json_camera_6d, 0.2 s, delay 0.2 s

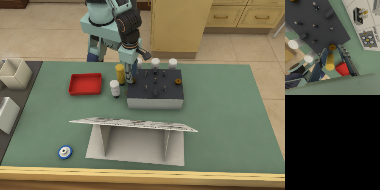R -47 -92 909, 0 56 83, -39 76 -52, 44. Camera 858, 0 -56 -83
{"arm": {"position": [-0.047, -0.092, 0.909], "rotation": [0.923, 0.320, -0.215, -0.386, 0.764, -0.517], "gripper": 0.044}}

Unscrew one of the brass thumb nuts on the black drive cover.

{"arm": {"position": [-0.047, -0.089, 0.914], "rotation": [0.913, 0.338, -0.228, -0.408, 0.756, -0.512], "gripper": 0.044}}
